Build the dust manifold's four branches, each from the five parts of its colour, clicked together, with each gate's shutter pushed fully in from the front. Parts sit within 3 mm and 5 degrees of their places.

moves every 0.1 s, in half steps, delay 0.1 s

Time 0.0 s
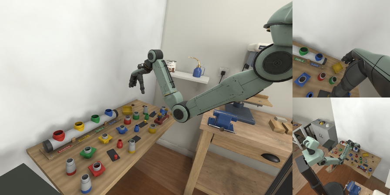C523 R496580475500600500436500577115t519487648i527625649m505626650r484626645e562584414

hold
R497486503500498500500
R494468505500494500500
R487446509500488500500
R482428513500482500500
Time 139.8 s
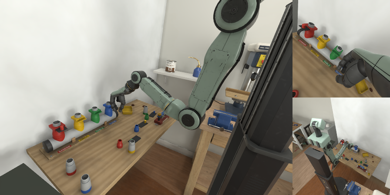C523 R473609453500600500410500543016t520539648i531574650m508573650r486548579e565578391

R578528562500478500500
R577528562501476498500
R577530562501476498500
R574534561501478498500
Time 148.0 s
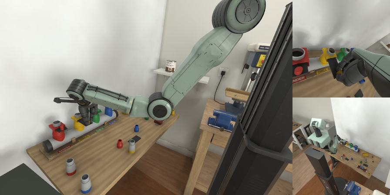C523 R434614418504600501492500600005t520543648i531569650m508566650r486552567e524565385

hold
R491500506
R483500513501500502500
R474498517
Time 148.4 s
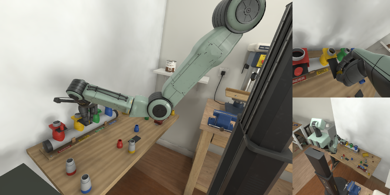C523 R433614419503600501492500600005t520543648i531569650m508566650r486552567e523564385

R470500520501500502500
R470500520
R474500517502500501500
R478498512
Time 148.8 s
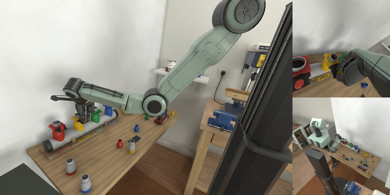C523 R427614423502600501492499600005t520543648i531569650m508566650r486552567e517561387

R487500507501500502500
hold
hold
hold
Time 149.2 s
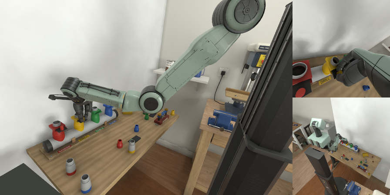C523 R424614425502600502492498600005t520543648i531569650m508566650r486552567e516560387

Rt500507498i499495499m500497499
Rt500503499i500498499m500499499
Rt500499500i500501500m500501500
hold
Ri500501500m500501500
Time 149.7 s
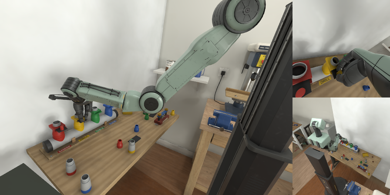C523 R424614425501600502492498600008t520541648i531570650m508567650r486552567e516560387

Rt500499500i500502500m500501500
Rt500497500i500504500m500504500
Rt500497500i500505500m500504500
hold
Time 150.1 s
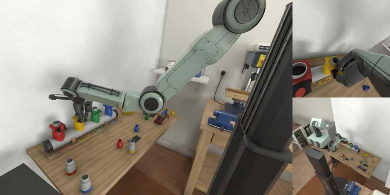C523 R424614425501600502492498600013t520539648i531571649m508570650r486552567e516560387

Rt500501500i500504501
Ri500504501m500499500
R499496502m500499500
R499488502i501504501
R501468502
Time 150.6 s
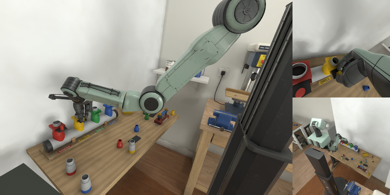C523 R424613425501600502492498600014t520539649i531575650m508570650r486552567e516560387

R506450500500502500500i501499500
R533442508500510500500i500497500m500503500r500498505
R564450516500516500500t500499500r500499506
R588482520500520500500i499499500m500503500r500499506
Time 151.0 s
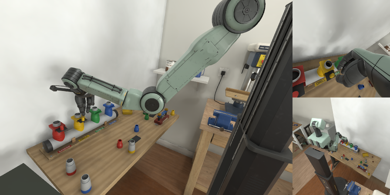C523 R431601426501600502499498600014t520539648i532574650m508572650r486550571e520562388

R602514517499522498500r500499506
R605534514499522498500r500498505
R604542510500524500500r500498504
R602546504499526498500r500499503
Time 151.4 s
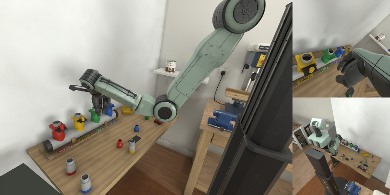C523 R454607429500600501516499599016t520539648i531574650m508574650r486549578e536571388

R602548502498526499500
R599550501500524500500
R599554499499524498500
R595556498499524498500
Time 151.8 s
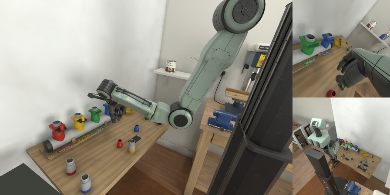C523 R476618429500600500534500594016t520539648i531574650m508574650r486548580e553576386

R590558497500522500500
R578558496500518500500
R561556496499516498500
R541548497499512498500
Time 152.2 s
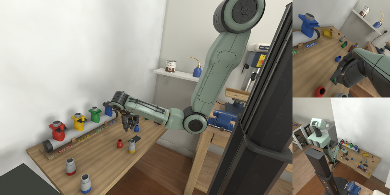C523 R493630428500600500547500588016t520539648i531574650m508574650r486548580e567578384

R520536499500506500500
R506520500500502500500
R502506499
hold
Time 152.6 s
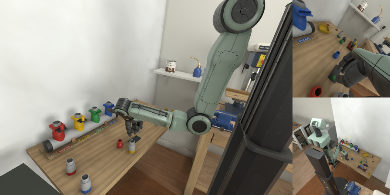C523 R496635428500600500550500587016t520539648i531574650m508574650r486548580e569578384

hold
R502524499t500498500i500502500m500502500
R501548498t500494500i500506500m500506500
R501550498i500505500m500505500
R500540500
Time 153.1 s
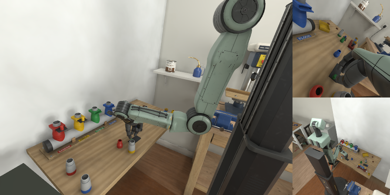C523 R496642428500600500550500587023t520535648i531577650m508577650r486548580e569578384

R500530500
R500520500
hold
hold
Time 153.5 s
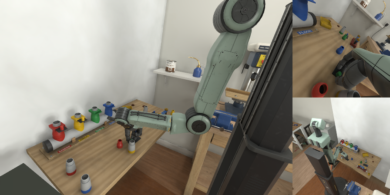C523 R496648428500600500550500587027t520533648i531579650m508579650r486548580e568578384

R500500500
hold
Rt500502500i500498500m500498500
R501504502t500505500i500495500m500495500
R502508501i500495500
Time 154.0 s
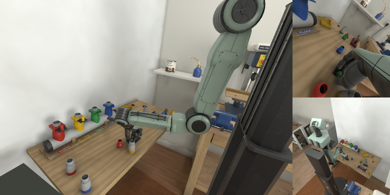C523 R496648428500600500550500587023t520535648i531577650m508577650r486548580e568578384

R502506501t500504500i500495500m500495500
Rt500504500i500495500m500495500
Ri500495500m500495500
Rt500499500i500494500m500495500
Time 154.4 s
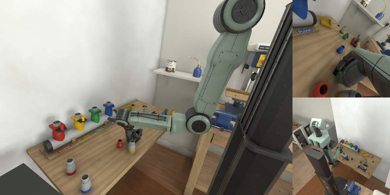C523 R496649428500600500550500587012t520539649i531570650m508570650r486548580e568578384

Ri500494500m500495500
R500500500i500494500m500495500
Rt500499500i500500499m500495500
Rt500506499i499498499m500499499r500500499
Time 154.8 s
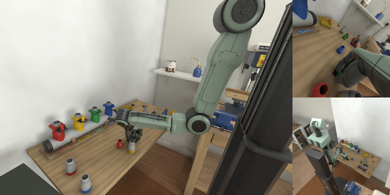C523 R496649428500600500550500587009t519536649i531565650m508564650r486548580e568578384

Rt501511498i499497499m500499498r500500497
R500496500i499496499r500500496
R498480501500496500500t501508498m500497498r500500496
R496462501500490500500t501508498i499494498m500496499r500500497
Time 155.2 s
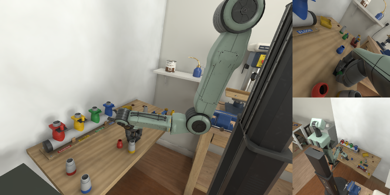C523 R496647428500600500549500587007t519540649i531566650m508566649r486548576e569578384

R489452505500480500500r500500497
R479450508500468500500r500501497
R472454512500462500500
R470460512500462500500t501510498i498493498m499495498r500501497
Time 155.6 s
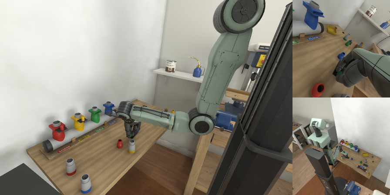C523 R492637430500600500529500596006t520540649i531566650m508565650r486549572e572578384

R470464512500464500500t501511497r500501497
R470466512500464500500m499495497r500501497
R468468513500462500500t501510497m500496498r500501498
R468470513501462502500t501511497r500501498
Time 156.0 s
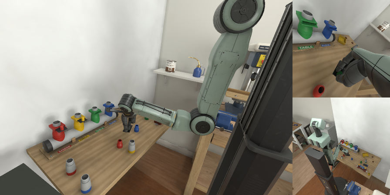C523 R485629433501600500500500600006t519540649i531565651m508564649r486550569e573578383

R468472511501462502500r500501499
R468472513501464502500
R468472513501464502500
R468474511501462502500
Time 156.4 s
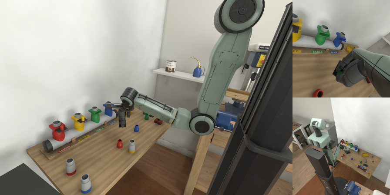C523 R478623435500600500472500596006t519540649i531565651m508564650r486551568e572578384

R468474511500462500500
R466474511500462500500
R466474511501464502500
R466474511501464502500
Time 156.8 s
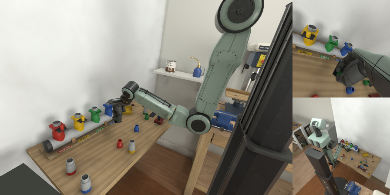C523 R470617438500600500445500584006t519540649i531565651m508564650r486551568e569578385

R464474512500462500500
R462474512500462500500
R460474513501464502500
R460474513501464502500
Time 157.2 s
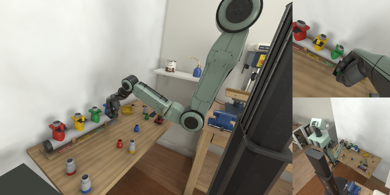C523 R462611441500600500424500565006t519540649i531565651m508564650r486551568e562578389

R459478511500466500500
R463482508500472500500
R472496503500478500500
R484506500501486502500
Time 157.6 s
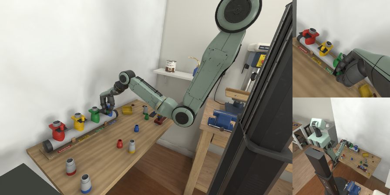C523 R454608442501600500411500546006t519540649i531565651m508564650r486551568e555576394

R494506500499494502500t501510497m500497498
Rt501508498i499494498m500498499
R500500500500500500500
hold
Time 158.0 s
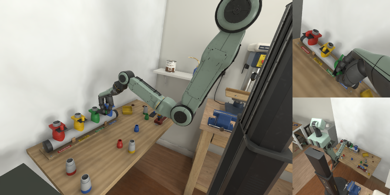C523 R453609442500600500410500544006t519540649i531565651m508565650r486551568e555576394

R500502500
R500510500500504500500
R501520502500508500500
R501524502
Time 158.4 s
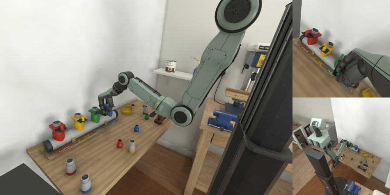C523 R453611443500600500411500546006t519540649i531565651m508565650r486551568e555576394

R500522500
R500514500
R500504500
hold
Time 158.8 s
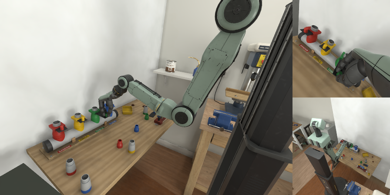C523 R453614443500600500412500547006t519540649i531565651m508565650r486551568e556576393

hold
hold
R499500504
R492500508
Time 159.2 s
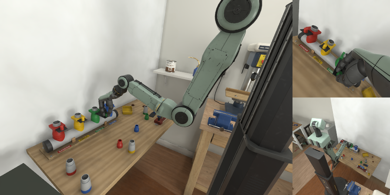C523 R453614443500600500412500547006t519540649i531565651m508565650r486551568e556576393

R486500510
R489500507t502509497
hold
hold
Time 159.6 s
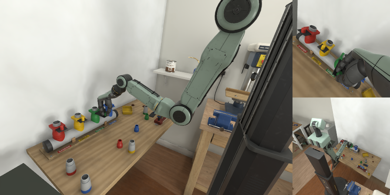C523 R451614445500600500412500547006t519540649i531565651m508565650r486551568e554576395

hold
R491500504
R480500511
R473502515
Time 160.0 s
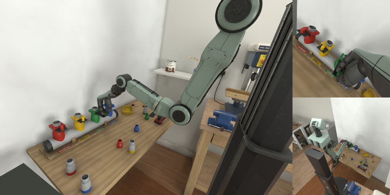C523 R449614446500600500412500547006t519540648i531565651m508565650r486551568e552575396

R470502518
R468500519
R471500516
R478500512
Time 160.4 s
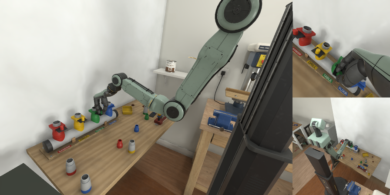C523 R442614449500600500412500547006t519539648i531565650m508564650r486551568e545573399

R486500508
hold
Rt503512497m500501500
Rt503513497i498494497
